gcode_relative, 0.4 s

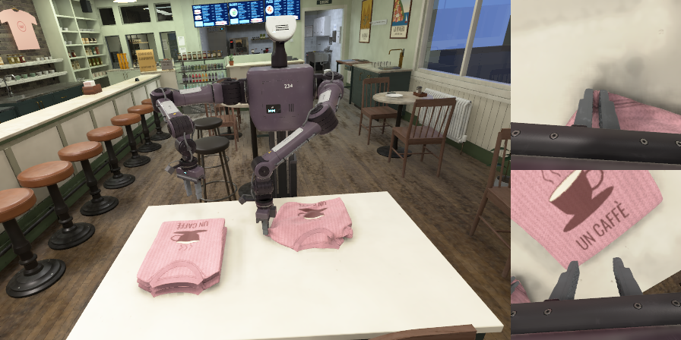R 409 -369 191, 0 0 -100, -52 -86 0, 45. L 444 -87 29, 0 0 -100, -98 19 0, 8. Base. Camera 1413 -32 752, -91 -7 -42, -5 100 -7

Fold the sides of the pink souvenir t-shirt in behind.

T1 G91 G1 X-0.3 Y0.2 Z0.2
T2 G91 G1 X0.6 Y12.0 Z38.4 A0.2 B-0.4 C3.5 S7.3
